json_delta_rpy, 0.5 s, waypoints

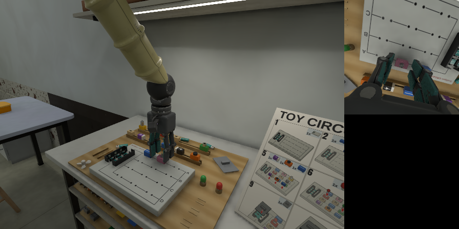R 725 -501 873, 0 0 -100, 46 89 0, 46. Camera 197 -602 1213, 93 12 -35, 13 -99 1

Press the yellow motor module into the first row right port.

{"arm": {"position": {"x": 61.4, "y": 34.2, "z": 56.0}}}
